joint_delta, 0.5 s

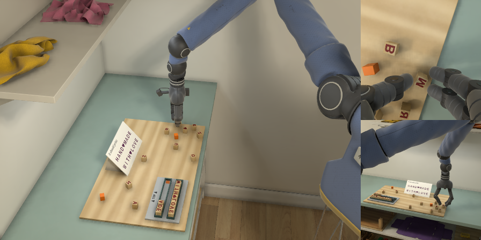R joints 18 118 -54 110 -52 13 -150, 352 -841 848, -2 -3 -100, -38 -93 3, 22, tips 0 -23 176, 15 22 178, -15 21 178. Torso joints 620. Base. Camera 1017 576 1920, -36 -74 -57, -90 43 1

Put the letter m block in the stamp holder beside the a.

R497492494498508491500485t500507500i500491500m500494500 B500500500
